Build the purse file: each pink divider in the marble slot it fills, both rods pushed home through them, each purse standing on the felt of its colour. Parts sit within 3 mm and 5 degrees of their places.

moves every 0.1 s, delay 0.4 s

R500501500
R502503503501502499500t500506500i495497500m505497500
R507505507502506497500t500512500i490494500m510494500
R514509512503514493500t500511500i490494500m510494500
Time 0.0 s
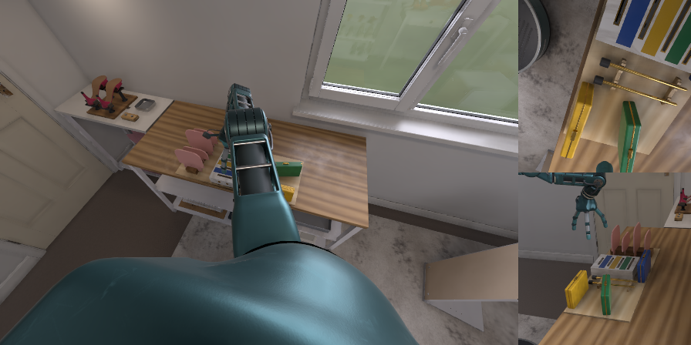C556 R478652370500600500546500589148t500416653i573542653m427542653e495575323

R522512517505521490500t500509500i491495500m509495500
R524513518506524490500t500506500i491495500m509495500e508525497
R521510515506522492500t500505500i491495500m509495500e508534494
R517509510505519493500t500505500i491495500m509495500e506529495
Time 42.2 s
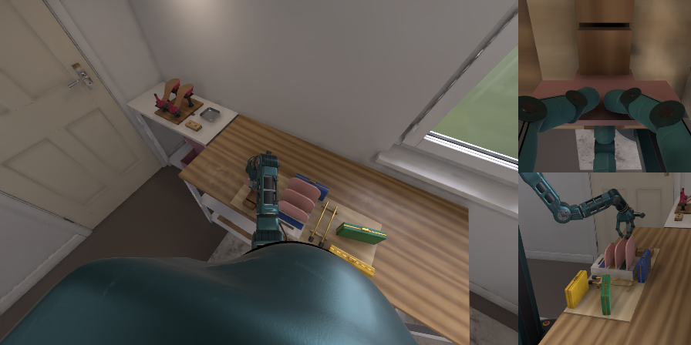C556 R501688358500600500547500412010t500486652i507504653m485509652e508641277

hold
Rt500521485m532481473
hold
hold
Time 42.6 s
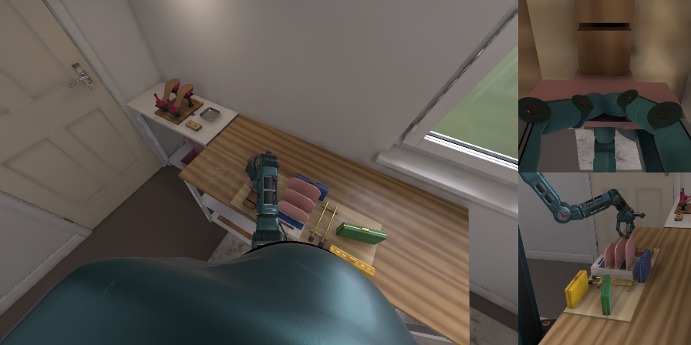C556 R501688358500600500547500412000t500493649i504502651m488507651e508641277

R500494500
R500487500
R500483500
R500484499
R500487494
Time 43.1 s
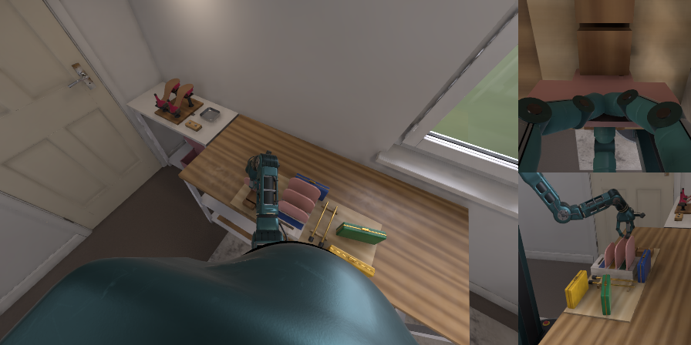C556 R501687358500600500547500412000t500493649i504502651m488507651e508641277

R502491486
R505492473
R509490463499500501500
R516489456
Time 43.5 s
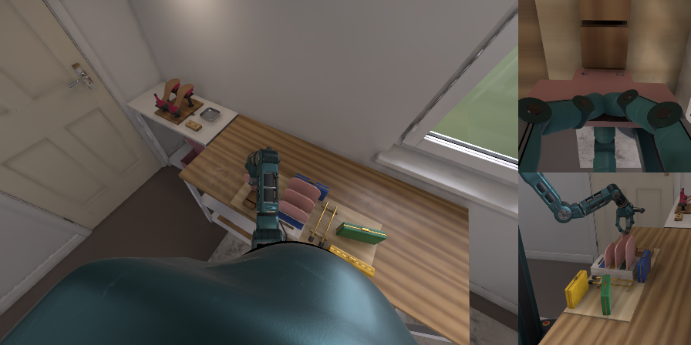C556 R501680357500600500547500412000t500493649i504502651m488507651e508641278

R523490454
R529493456
R534497460498500500500
R537500462
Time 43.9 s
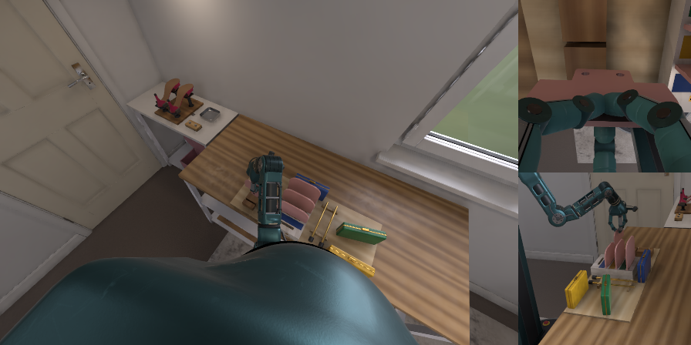C556 R505676343499600500547500412000t500493649i504502651m488507651e509646267

R537501464
R533501468499500500500
R526502474
R517502482499500500500
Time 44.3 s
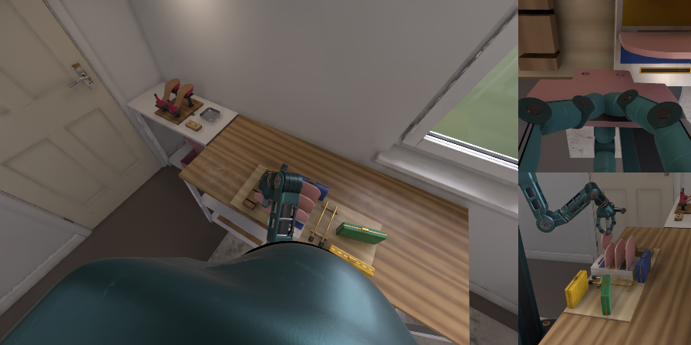C556 R518674326499600499547500412000t500493649i504502651m488507651e512649255

R510502489
R505501495
hold
hold
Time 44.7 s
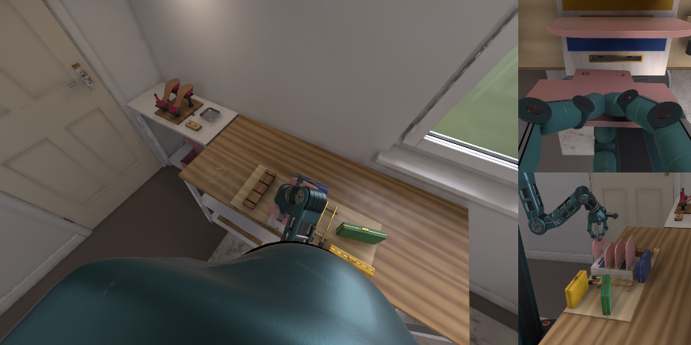C556 R529674314498600499547499412000t500493649i504502651m488507651e512650248

hold
R502502503500499499500
R504505506501498499500
R504508507502497499500
R503511505502497498500
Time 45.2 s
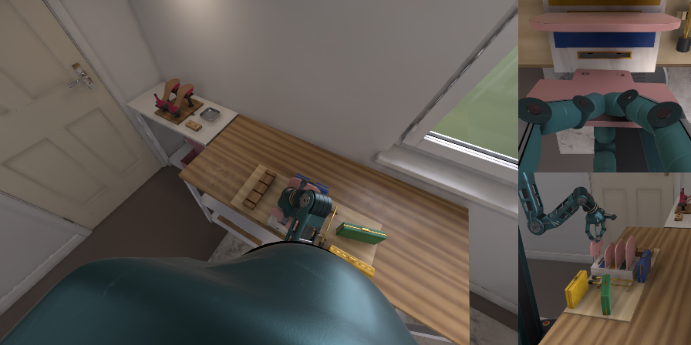C556 R530674313499600498547499412000t500493649i504502651m488507651e512650248

R502511502
R501510501501499499500
R500508500
R500507500
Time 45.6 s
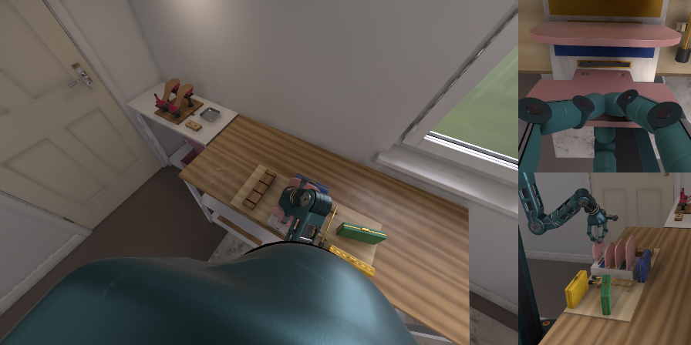C556 R532677315501600500550499413000t500493649i504502651m488507651e512650248

hold
hold
hold
R500506500
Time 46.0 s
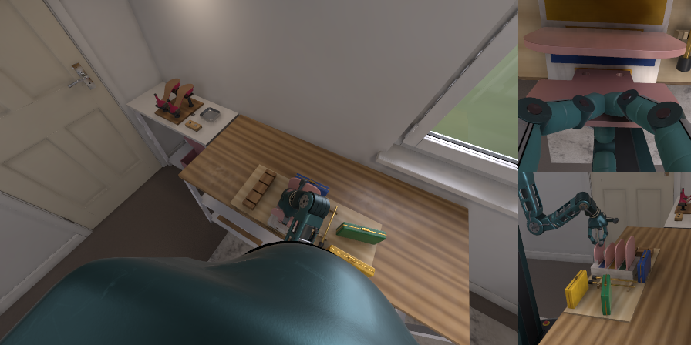C556 R532680316502600501551500414000t500493649i504502651m488507651e512650247

R500512500
R500516500
R500517500
R500514500
R500510500t500521486i470483471m532482474
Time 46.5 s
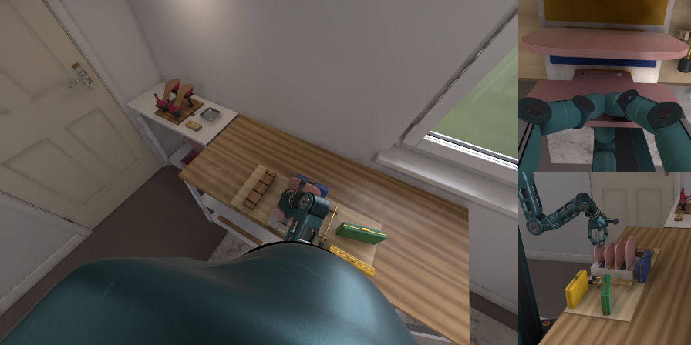C556 R532682316502600501551500414000t500493649i504502651m488507651e511650246

Rt500513492i479488481m524486483
Rt500497499i498499495m507496495
Rt500486503i513508501m494503501
Rt500486504i516509502m492504502
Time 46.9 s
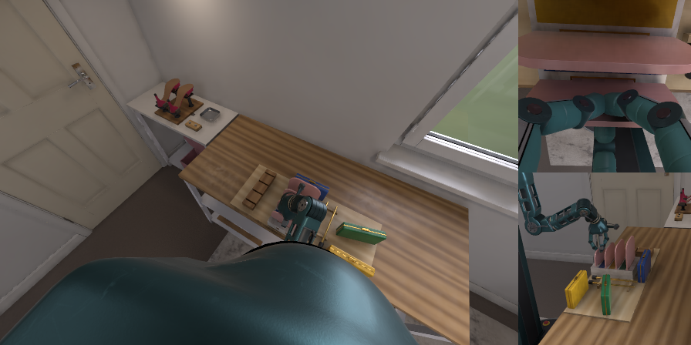C556 R532687315502600501551500414000t500493649i504502651m488507651e510650244

Rt500488504i516509504m492505503
Rt500495502i508504502m495503502
Rt500499500i501501500m499501500
Ri499499500
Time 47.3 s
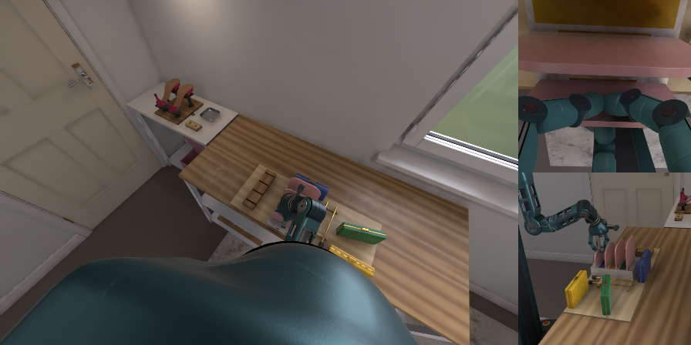C556 R532688315502600501551500414012t500485650i510506650m486508651e510650244

R500495500
R500487500
R502480501502498498500
R505475503504494495500
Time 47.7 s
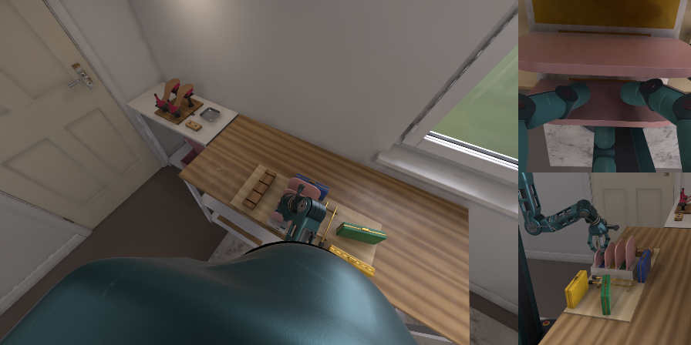C556 R532688316502600501551500414030t500477653i520512652m480512653e510650244

R515473509508490490500
R527473515512486486500
R535475519513485484500
R539478522513486483500
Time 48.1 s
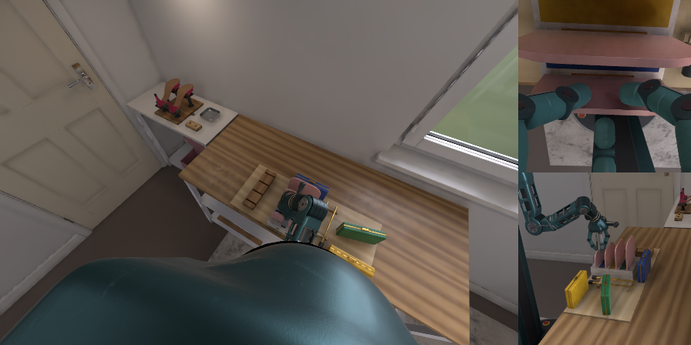C556 R533681316504600503553500415028t500478652i520511653m480511652e511650246

R542480523512487483500
R543481523511487483500
R542482523510488483500
R542483524510489483500
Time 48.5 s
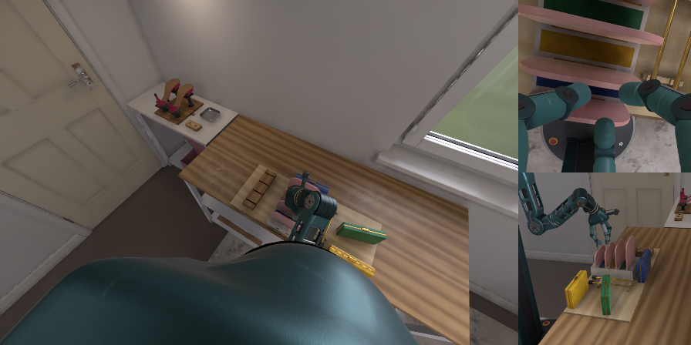C556 R545670323521595522568501427028t500478652i520511653m480511652e515650250

R543483524510489483500
R543484524510490482500
R543484524509490482500
R543483524508491482500
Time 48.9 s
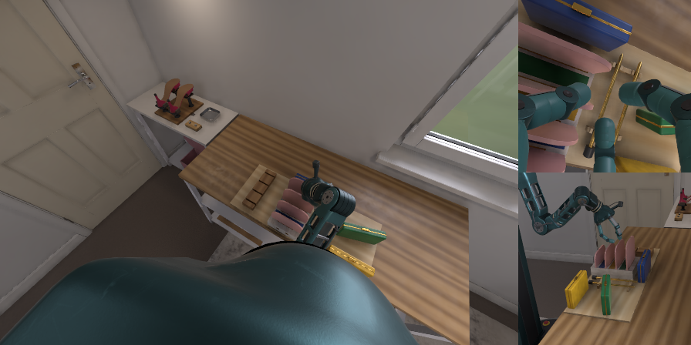C556 R563661333538583541580493440028t500478652i520511653m480511652e521648256

R543483524508491482500
R543483524507492482500
R542483524507492482500
R541483523506493484500
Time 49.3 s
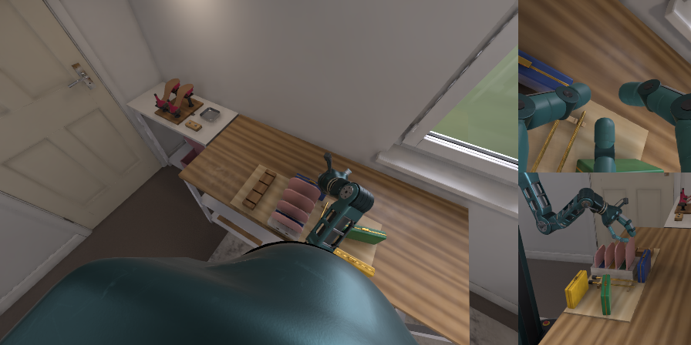C556 R582653344549565558585480451028t500478652i520511653m480511652e529645261

R535485520504495487500
R529487516503496490500
R519491511502497493500
R512494506501499496500
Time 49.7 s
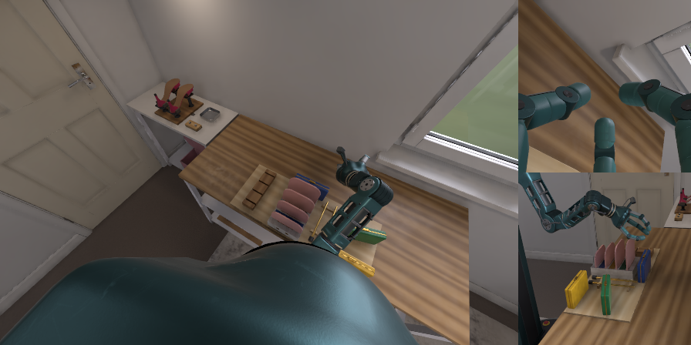C556 R600645354556545570583463458028t500478652i520511653m480511652e539640267

R505498503501500498500
hold
hold
hold
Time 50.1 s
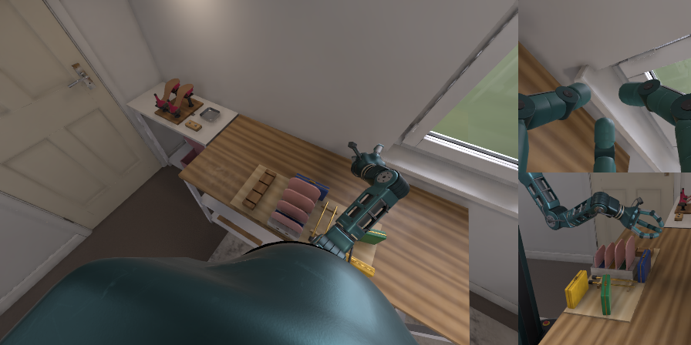C556 R611639360557535574579453461028t500478652i520511653m480511652e545635271

hold
hold
hold
R500502499
hold
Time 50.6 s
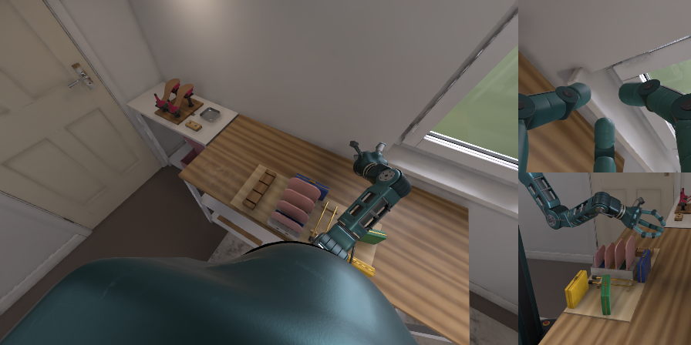C556 R612639361558534574579453460028t500478652i520511653m480511652e545635271

R500501500
hold
B499500501
B492500511
B481500528
R498500499 B468499546
R495498497 B461498557
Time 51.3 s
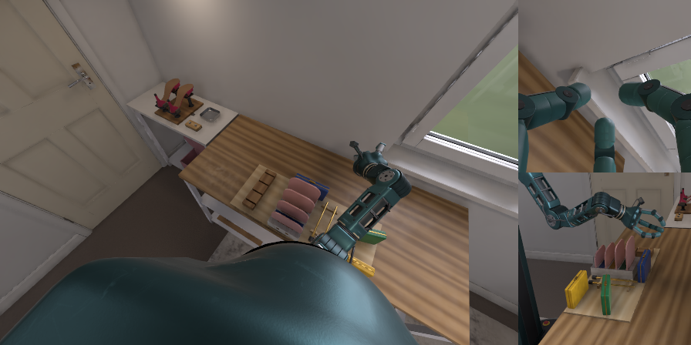C556 R612639361558534574579453460028t500478652i520511653m480511652e545635271

B461498557
B468498547
B479499529
R506505503 B491500510
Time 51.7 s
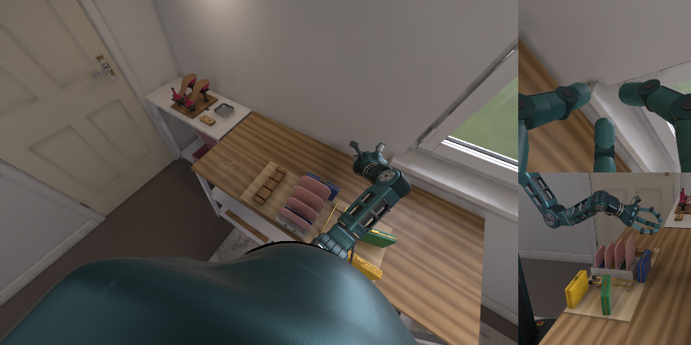C557 R611640360557534574579453461028t500478652i520511653m480511652e546635270

R506505503 B491500499
B481500497
B467500499
B456500499
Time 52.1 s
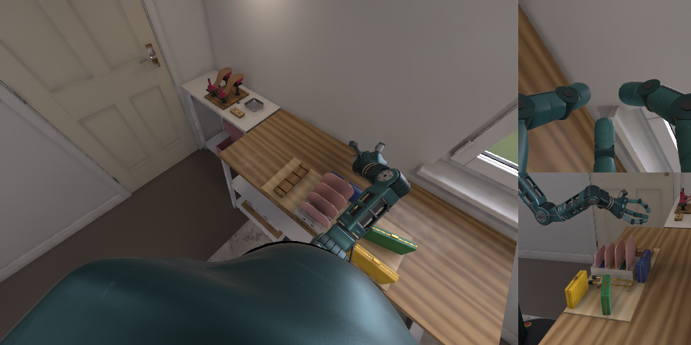C556 R612639361558534574579453460028t500478652i520511653m480511652e545635272

B446500500
B439500500
B435500500
B433500500
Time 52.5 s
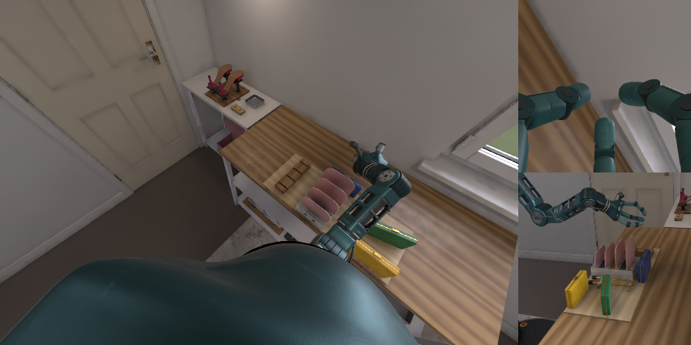C556 R612640360558534574579453461028t500478652i520511653m480511652e545635270

B434500500
B436500500
B441500500
B449500500
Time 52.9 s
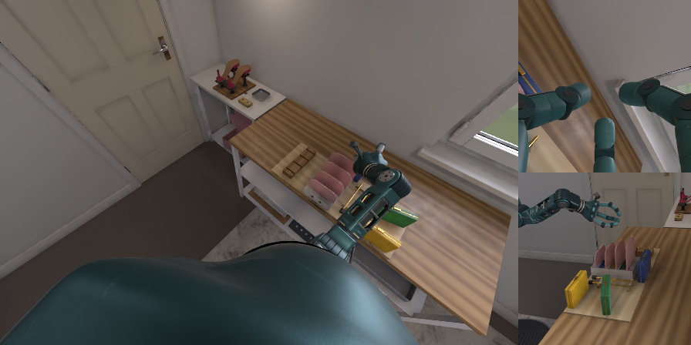C556 R612639360558534574579453460028t500478652i520511653m480511652e545635270

B459500500
B470500500
B481500500
hold
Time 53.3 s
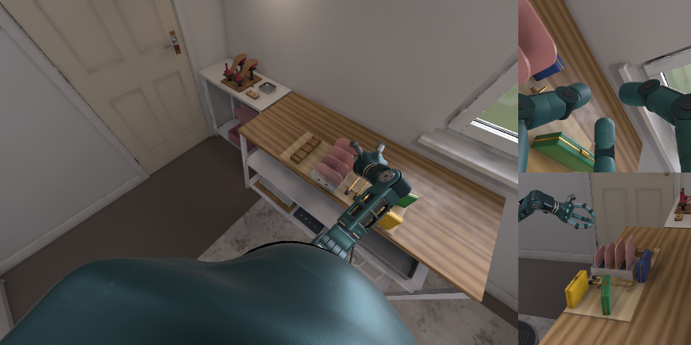C556 R612639361558534574579453460028t500478652i520511653m480511652e546635272

hold
hold
hold
hold
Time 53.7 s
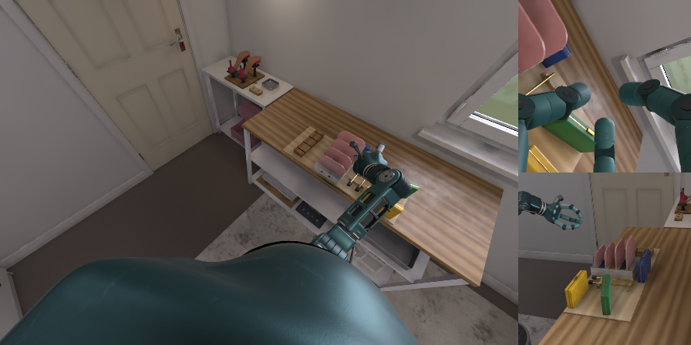C556 R612639361558534574579453460028t500478652i520511653m480511652e545635272

hold
hold
R500505501e501502501
R501510501e501507501
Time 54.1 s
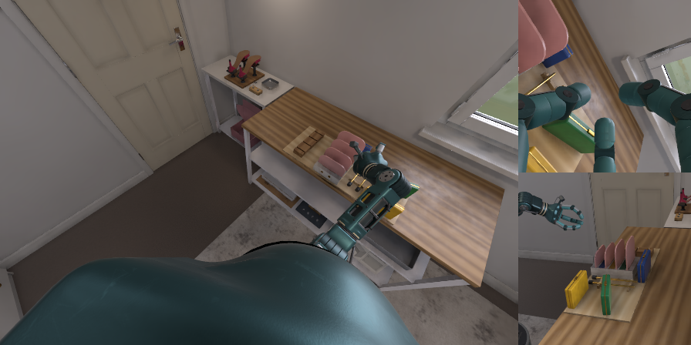C556 R612639360558534574579453460028t500478652i520511653m480511652e545635270

R500514500e501512501
R500517500e501516501
R500521500e501519501
R500525500e500521500
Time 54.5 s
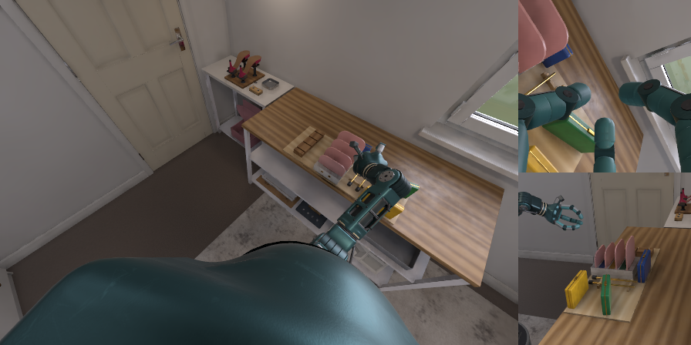C556 R612640361558534574579453460028t500478652i520511653m480511652e545635271

R500527500e500521500
R500525500e500521500
R500524500e501521500
R500523500e501521501
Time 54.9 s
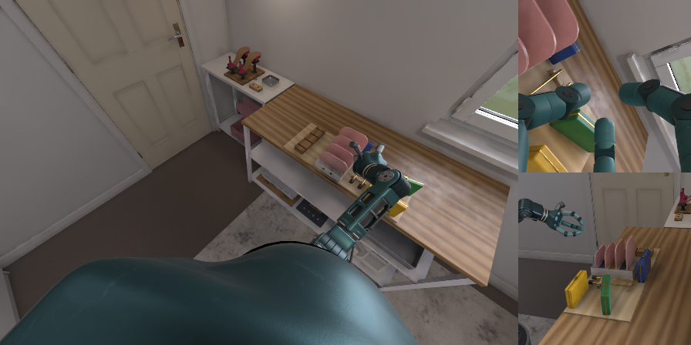C556 R612640361558534574579453460028t500478652i520511653m480511652e545635271

R500523500e501521501
R500521500e501520501
R500522500e501520501
R500521500e501520501
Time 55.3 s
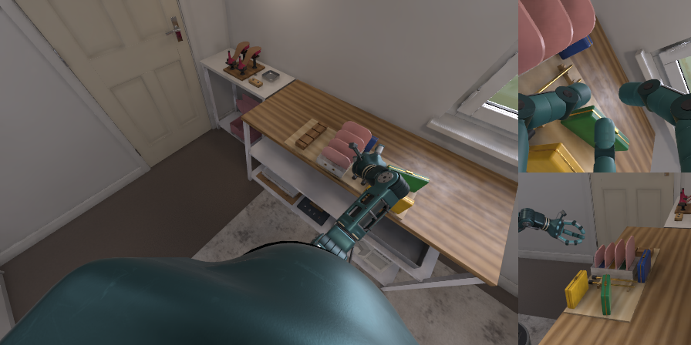C556 R612641360558534574579453460028t500478652i520511653m480511652e545636270

R500523500e501520501
R500522500e501520501
R500521500e501520501
R500522500e501520501
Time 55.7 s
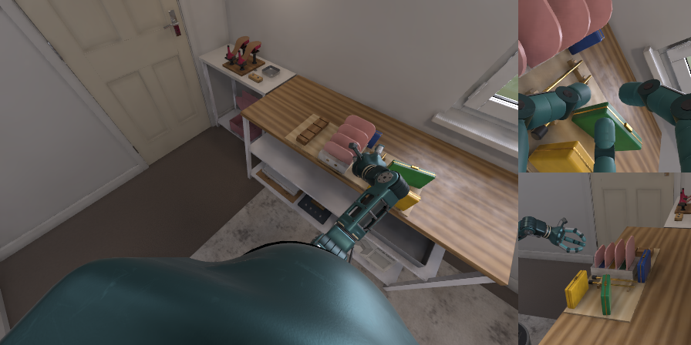C556 R612641360558534574579453460028t500478652i520511653m480511652e545636270

R500521500e501520501
R500522500e501520501
R500521500e501520501
R500522500e501520501
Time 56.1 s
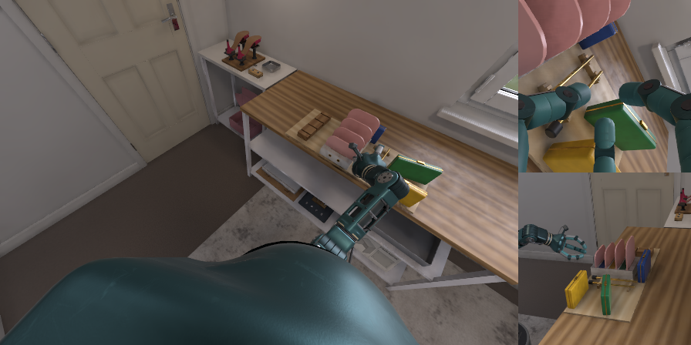C556 R612641360558534574579453460028t500478652i520511653m480511652e545636270

R500522500e501520501
R500522500e501520501
R500522500e501520501
R500522500e501520501
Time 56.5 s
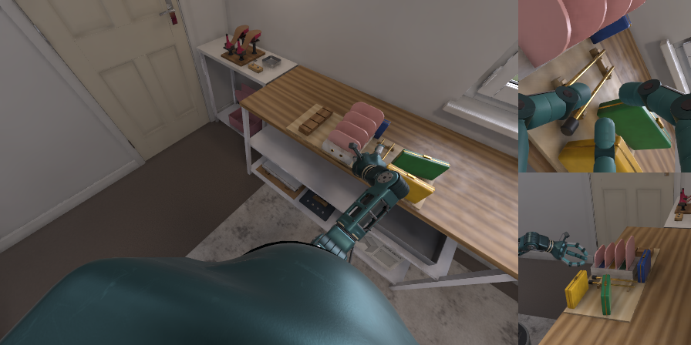C556 R612641360558534574579453460028t500478652i520511653m480511652e545636270

R500521500e501520501
R500521501e501520501
R500521501e502520501
R500519500e502520502
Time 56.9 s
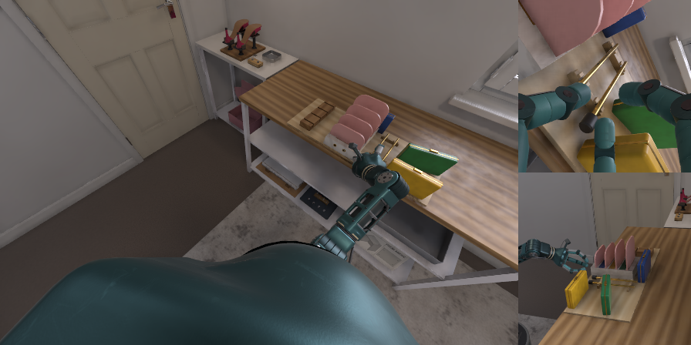C556 R612641360558534574579453460028t500478652i520511653m480511652e544636270

R500515500e502518502
R501511500e502512502
R500506500
hold
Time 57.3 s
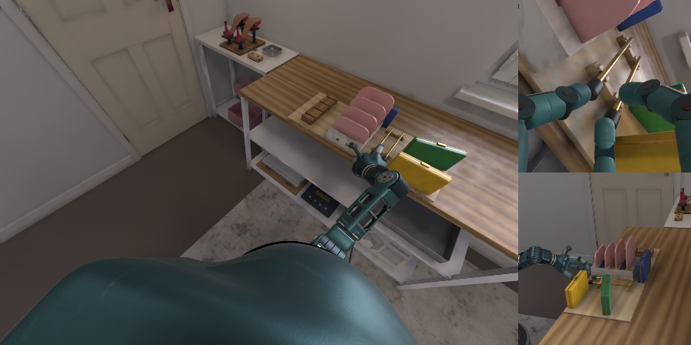C556 R612640361558534574579453460028t500478652i520511653m480511652e545635270

hold
hold
R504505505
R508507510
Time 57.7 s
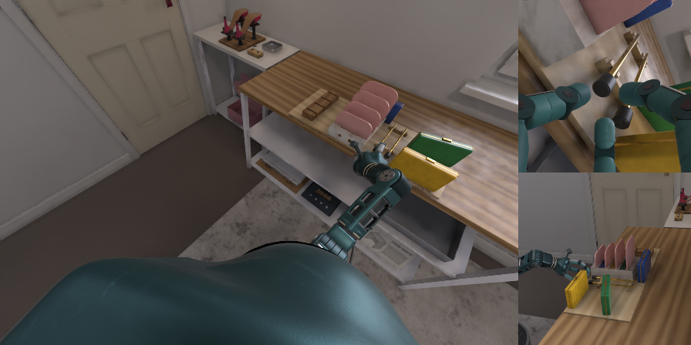C556 R612639360558534574579453460028t500478652i520511653m480511652e545635271

R510507514
R510507514t500503500i497498500m502499500
R508506511t500505500i495497500m504498500
R506505508t500505500
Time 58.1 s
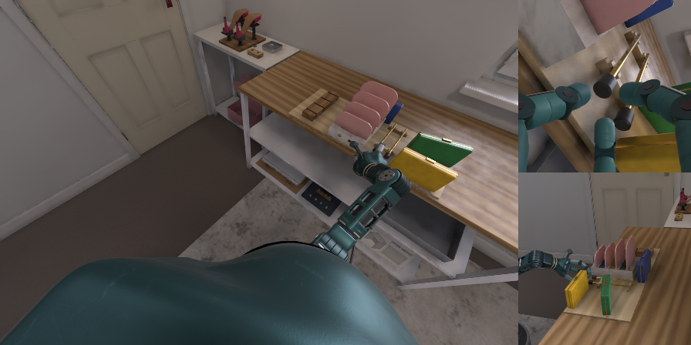C556 R613640362558534574579453460028t500478652i520511653m480511652e546634272

Rt500505500i495497500m504498500
Rt500501500i498499499m501500500
Rt500507496i490494494m510494495
Rt500515492i480489487m519489488
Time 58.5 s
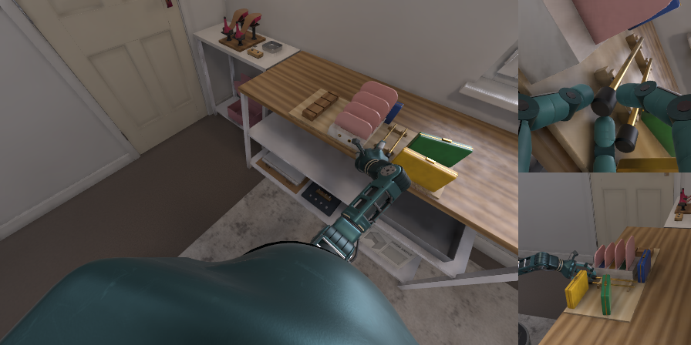C556 R617642367558534574579453460020t500482653i516509653m484509652e549631275

Rt500520488i475486482m525486482
Rt500519489m524486483
Ri476486484
hold
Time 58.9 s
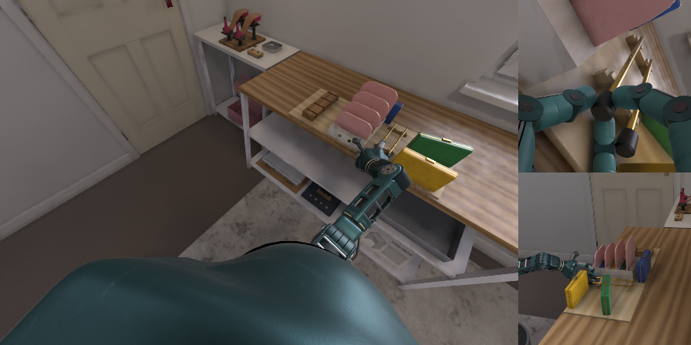C556 R617642367558534574579453460016t500484652i514508652m485509652e549630275

hold
R501500501501500499500
R501499501503500498500
R500496500504500496500
R500495499505500495500
R500494500505500495500
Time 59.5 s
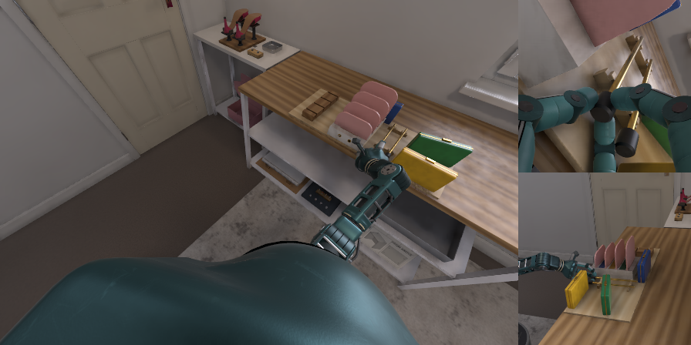C556 R617642367558533574579453460014t500485651i513507651m486508651e549631275

R500495499505500495500
R496493495
R491491488
R482488478t500520489i475486482m525485482
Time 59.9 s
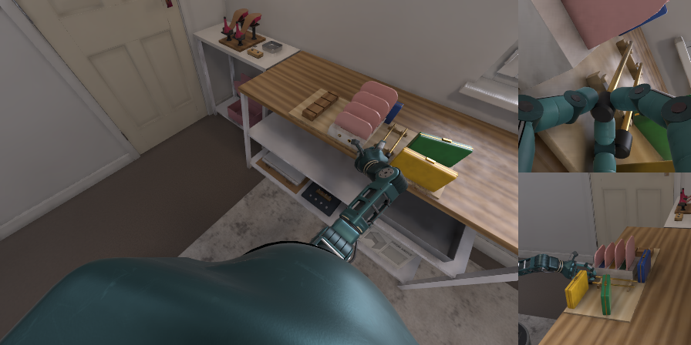C556 R617641367559526576576451457014t500485651i513507651m486508651e548632274

R474487469t500522487i472484479m528483479
R467487464t500525484i469483475m531482475
R464488463t500526483i468482474m532481473
R462491465
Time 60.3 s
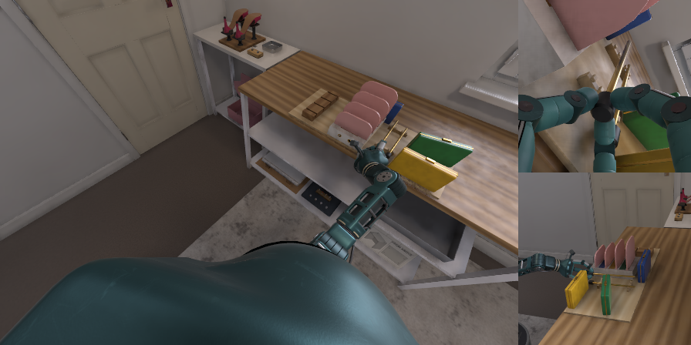C556 R613636362560521577574450456014t500485651i512507651m486508651e543636270

R460493466
R457496468
R456498470
R454501473500501500500
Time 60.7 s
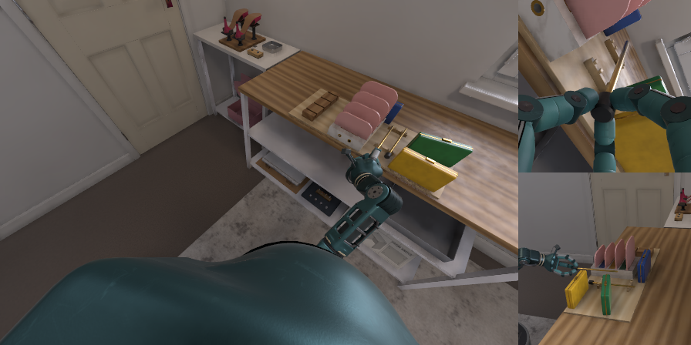C556 R598631347560522577574450456013t500485651i512507651m486508651e533644260

R453504476
R453510483
R456515490500501501500
R464520500
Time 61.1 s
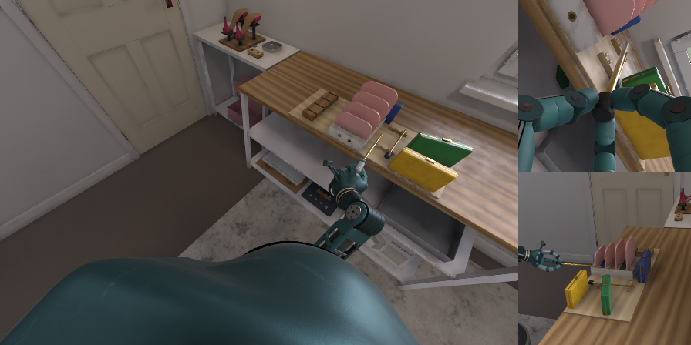C556 R580629335561522576574450455013t500485651i512507651m486508651e518649249

R473521507
R483518509
R490512507
hold
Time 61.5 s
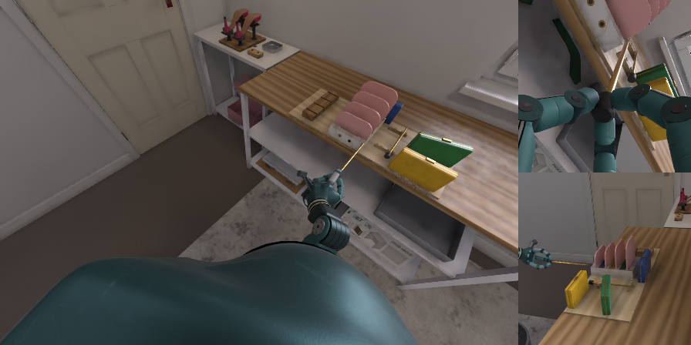C556 R562634330562523575574450454013t500485651i512507651m486508651e505650236

hold
R500501500
hold
hold
